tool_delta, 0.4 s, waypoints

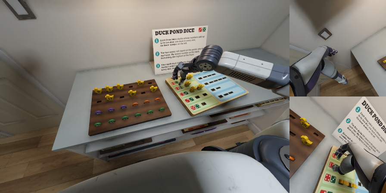R 197 388 435, 0 100 0, -28 0 96, 36, tips 15 21 125, 24 72 126, 7 72 125, -10 40 66, -21 39 60. L -508 69 367, 0 100 0, 25 0 -97, 96, tips 15 12 123, 21 -106 124, 4 -106 125, -13 -107 122, -28 -104 102. Base. Head -15 51. Camera 1287, 0 78 63, 100 0 0

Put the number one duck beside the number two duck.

R645540500500500501501t500500500i500501500m500500500r500500500l500500500 L500500500500500500500 B500500500
